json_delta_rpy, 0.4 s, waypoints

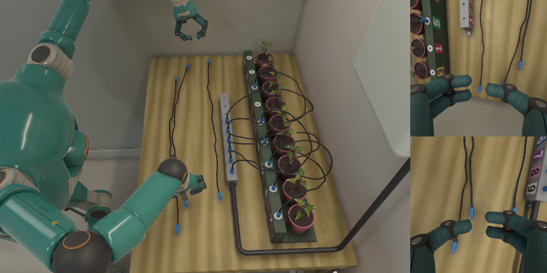R 478 -126 87, 10 31 -95, 96 21 17, 18, tips 0 -18 130, 12 17 131, -12 17 130. L 542 469 205, 30 -14 -94, -95 7 -31, 18, tips 0 18 129, 12 -17 130, -12 -17 131. Base. Camera 504 -645 1009, 4 62 -78, 100 -7 -1

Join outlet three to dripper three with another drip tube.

{"right": {"position": {"x": -1.3, "y": -14.8, "z": -31.6}, "rotation": {"roll": -19.3, "pitch": 5.8, "yaw": 8.5}, "grip": 0.15, "thumb": {"thumb_x": 0.0, "thumb_y": -0.4, "thumb_z": 0.0}, "index": {"index_x": 0.0, "index_y": 0.5, "index_z": -0.1}, "middle": {"middle_x": 0.0, "middle_y": 0.2, "middle_z": 0.2}}, "left": {"position": {"x": -29.7, "y": 89.0, "z": -134.6}, "rotation": {"roll": 11.7, "pitch": 17.1, "yaw": -16.4}, "grip": 0.15, "thumb": {"thumb_x": 0.0, "thumb_y": 0.5, "thumb_z": -0.3}, "index": {"index_x": 0.0, "index_y": -0.2, "index_z": 0.4}, "middle": {"middle_x": 0.0, "middle_y": -0.1, "middle_z": 0.4}}, "base": {"forward": 0.1, "left": -0.1, "turn_left": 0.0}}
